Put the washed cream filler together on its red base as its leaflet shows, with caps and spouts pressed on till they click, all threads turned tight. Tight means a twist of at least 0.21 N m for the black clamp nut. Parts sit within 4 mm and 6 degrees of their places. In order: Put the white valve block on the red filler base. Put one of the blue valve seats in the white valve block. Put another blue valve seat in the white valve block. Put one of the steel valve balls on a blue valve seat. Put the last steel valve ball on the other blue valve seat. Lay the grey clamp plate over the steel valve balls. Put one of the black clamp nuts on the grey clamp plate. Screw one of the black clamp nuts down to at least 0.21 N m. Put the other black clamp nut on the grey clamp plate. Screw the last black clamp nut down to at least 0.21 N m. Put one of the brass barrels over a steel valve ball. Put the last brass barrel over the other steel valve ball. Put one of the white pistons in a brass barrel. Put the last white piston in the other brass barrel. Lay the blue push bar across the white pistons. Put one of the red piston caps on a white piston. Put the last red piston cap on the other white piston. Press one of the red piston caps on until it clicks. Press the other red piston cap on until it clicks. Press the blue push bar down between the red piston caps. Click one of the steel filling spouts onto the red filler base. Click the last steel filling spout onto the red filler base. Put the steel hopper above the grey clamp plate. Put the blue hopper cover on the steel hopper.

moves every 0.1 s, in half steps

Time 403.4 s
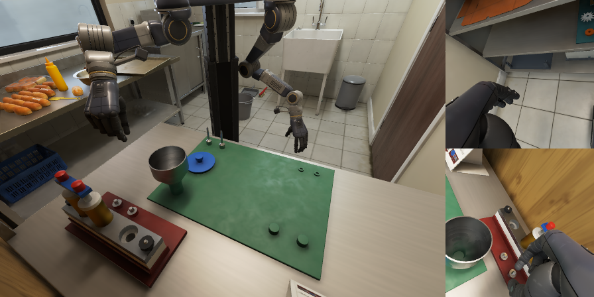C539 R434575362504600502514501401007t515531623i516562624m506543573r490540565l479539559e384537450 L585668463495598520476479595096t515512623i521394624m504394625r487393622l472396602e534588531

R585518562502462496500
R586518560502462496500
R588520561501462498500e506518494
R588520561501460498500e502512492
R587520563502462496500e506514485
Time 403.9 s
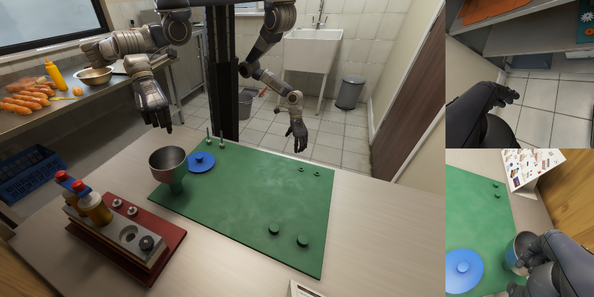C539 R458580379504600504549502413012t515527624i515566625m506543574r490540566l479539560e385543450 L585668463495598520476479595096t515512623i521394624m504394625r487393622l472396602e534588531

R587520563502462496500e511518476
R587520563502462496500e511518472
R586520560502462496500e516518461
R586522560502462496500e520520454
R584528559499464497500e524520451
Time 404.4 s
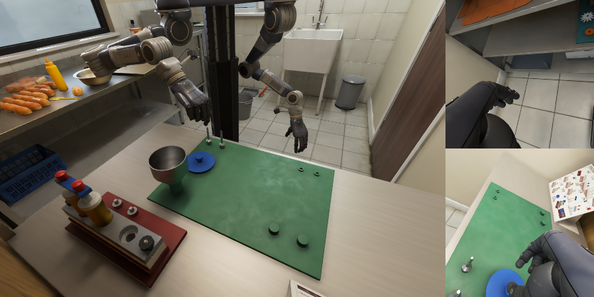C539 R481586395505600508577501436012t515527624i515566625m506543574r490540566l479539560e389548441 L585668463495598520476479595096t515512623i521394624m504394625r487393622l472396602e534588531

R574536553499468497500
R560542544501474498500
R538540527501484498500
R516532513501492498500
R503516506
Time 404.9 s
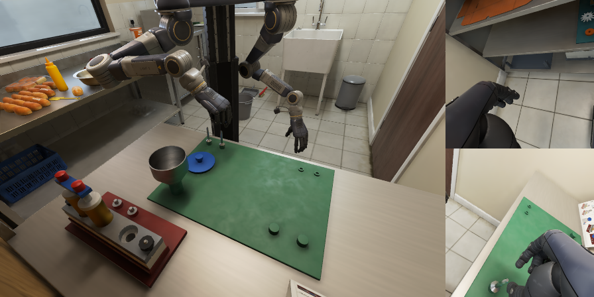C539 R495596405505599509588500453012t515527624i515566625m506543574r490540566l479539560e395554433 L585668463495598520476479595096t515512623i521394624m504394625r487393622l472396602e534588531

R501504503
hold
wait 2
R499500502
R497500501
R497500501
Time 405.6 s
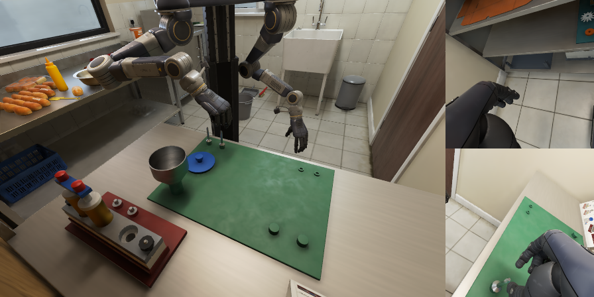C539 R495597405505599509588500453012t515527624i515566625m506543574r490540566l479539560e395555434 L585668463495598520476479595096t515512623i521394624m504394625r487393622l472396602e534588531

hold
hold
R501508503
R498522504
R498540504
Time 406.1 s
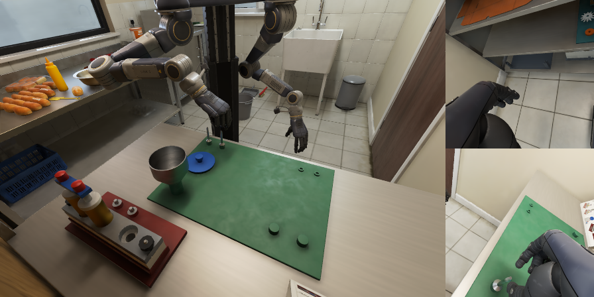C539 R494600405505599509588500453012t515527624i515566625m506543574r490540566l479539560e395556435 L585668463495598520476479595096t515512623i521394624m504394625r487393622l472396602e534588531

R499554502
R501558503
R501556503e504518514
R501542503
R499524502
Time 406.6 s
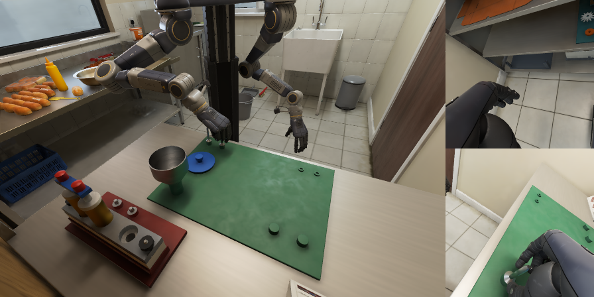C539 R494614405505599510588500453012t515527624i515566625m506543574r490540566l479539560e396562439 L585668463495598520476479595096t515512623i521394624m504394625r487393622l472396602e534588531

R499510502
hold
hold
Rt500503500i500496500
Rt500504500i500495500
Ri500495500
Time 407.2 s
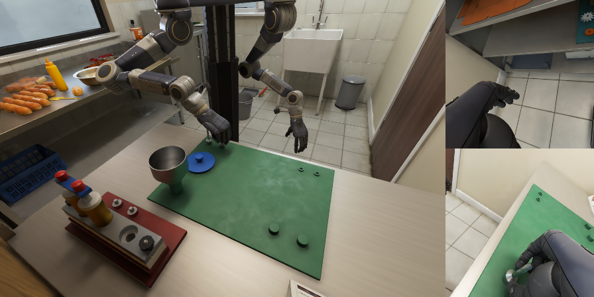C539 R494615405505599509588500453009t515529624i515563625m506543574r490540566l479539560e396562439 L585668463495598520476479595096t515512623i521394624m504394625r487393622l472396602e534588531

Rt500503500i500495500
Rt500503500i501495500
Rt500503500i501495500
Rt500503500i501495500
Rt500503500i500495500
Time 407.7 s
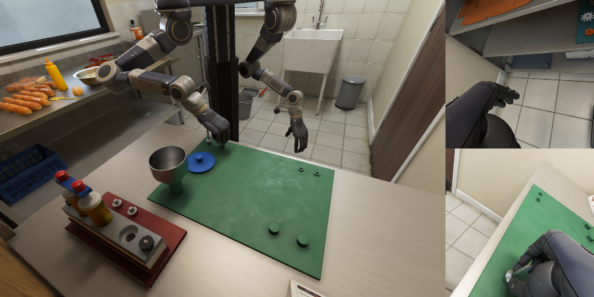C539 R494615405505599509588500453001t515534624i516556626m506543574r490540566l479539560e396562439 L585668463495598520476479595096t515512623i521394624m504394625r487393622l472396602e534588531

Rt500503501i500494500
Rt500501500i500497499
Rt500505498i501493497m500500499r500500499l500500499
Rt501510496i502490496m500500497r500500497l501500497
Rt502512496i502490496
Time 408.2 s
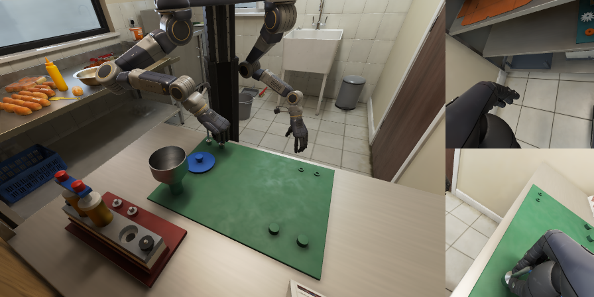C539 R494615405505599509588500453000t515534624i517552626m506543573r490540565l479539558e396562439 L585668463495598520476479595096t515512623i521394624m504394625r487393622l472396602e534588531

Ri502491496m500500497r500500497l501501497
Ri501492496m500500497r500500497l501500497
Rt501512496i501492496m500500497l500500498
Ri501492496m500500497r500500497l500500498
hold
R499488502i502492496m500500497r500501497l500501498
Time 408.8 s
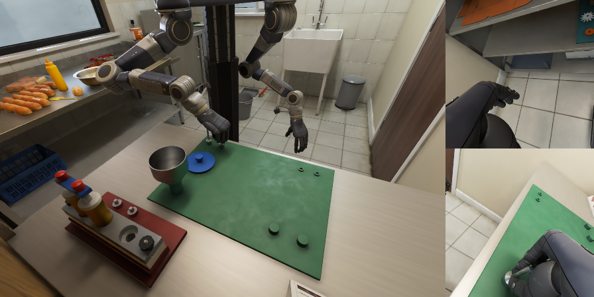C539 R494615405505599509588500453000t515534624i517552626m507544568r490540559l479540554e396562439 L585668463495598520476479595096t515512623i521394624m504394625r487393622l472396602e534588531

R496472503
R483456498500508500500i501493496m500500497l500501498
R465450490500518500500m500501497r500501499
R445460484500528500500
R432474479500534500500
